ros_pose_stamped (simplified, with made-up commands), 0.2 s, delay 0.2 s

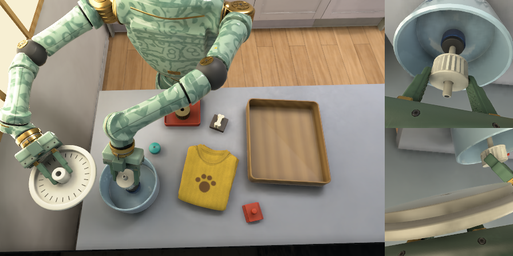R 732 -206 195, 58 74 -34, -79 61 1, 38. L 696 -39 121, 48 -1 -88, 3 100 1, 59. Base. Camera 861 208 937, -41 -8 -91, -16 99 -1
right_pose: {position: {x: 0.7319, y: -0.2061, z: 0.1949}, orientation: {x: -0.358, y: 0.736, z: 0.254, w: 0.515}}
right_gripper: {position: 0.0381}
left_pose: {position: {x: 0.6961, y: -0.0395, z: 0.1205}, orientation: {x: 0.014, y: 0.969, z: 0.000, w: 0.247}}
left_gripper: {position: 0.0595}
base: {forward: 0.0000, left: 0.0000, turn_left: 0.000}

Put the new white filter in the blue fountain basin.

right_pose: {position: {x: 0.7315, y: -0.2060, z: 0.1957}, orientation: {x: -0.358, y: 0.736, z: 0.255, w: 0.516}}
right_gripper: {position: 0.0322}
left_pose: {position: {x: 0.6956, y: -0.0399, z: 0.0784}, orientation: {x: 0.014, y: 0.969, z: -0.001, w: 0.248}}
left_gripper: {position: 0.0564}
base: {forward: -0.0001, left: 0.0002, turn_left: 0.000}
